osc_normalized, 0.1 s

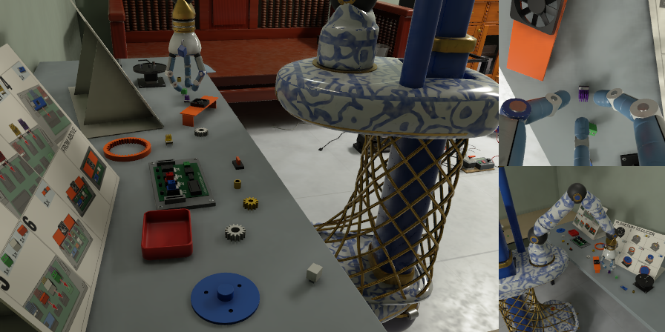R 473 -113 55, -2 0 -100, 90 -44 -2, 32, tips 0 -24 147, 21 12 147, -21 12 147. Base. Camera 290 1082 427, 0 -89 -46, -100 -1 3

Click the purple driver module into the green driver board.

[-0.001, -0.003, -0.004, -0.005, 0.003, -0.008, 0.54, 0.000, 0.000, 0.000, 0.000, 0.000, 0.000, 0.000, 0.000, 0.000, 0.000, 0.000, 0.000]
